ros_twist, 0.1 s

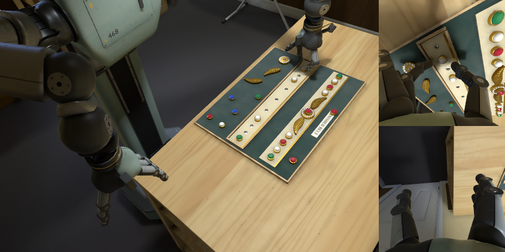R 512 -326 263, 0 0 -100, 0 100 0, 126, tips 0 -75 145, 23 74 147, 0 74 147, -23 74 147. L 488 463 54, 0 0 -100, 87 -49 0, 37, tips 0 28 145, 23 -99 133, 0 -27 147, -23 -95 136. Base. Camera 849 -377 822, -51 36 -78, 71 69 -15

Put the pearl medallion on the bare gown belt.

right_twist: {linear: {x: -0.003, y: -0.002, z: 0.001}, angular: {x: 0.00, y: 0.00, z: 0.00}}
right_gripper: {position: 0.126}
right_thumb: {thumb_x: 0.000, thumb_y: 0.000, thumb_z: 0.000}
right_index: {index_x: 0.000, index_y: 0.000, index_z: 0.000}
right_middle: {middle_x: 0.000, middle_y: 0.000, middle_z: 0.000}
right_ring: {ring_x: 0.000, ring_y: 0.000, ring_z: 0.000}
left_twist: {linear: {x: -0.076, y: 0.007, z: 0.027}, angular: {x: 0.00, y: 0.00, z: 0.00}}
left_gripper: {position: 0.053}
left_thumb: {thumb_x: 0.000, thumb_y: 0.000, thumb_z: 0.000}
left_index: {index_x: 0.000, index_y: -0.009, index_z: -0.008}
left_middle: {middle_x: 0.000, middle_y: 0.000, middle_z: 0.000}
left_ring: {ring_x: 0.000, ring_y: -0.010, ring_z: -0.012}
cmd_vel: {linear: {x: 0.000, y: 0.001}, angular: {z: 0.01}}
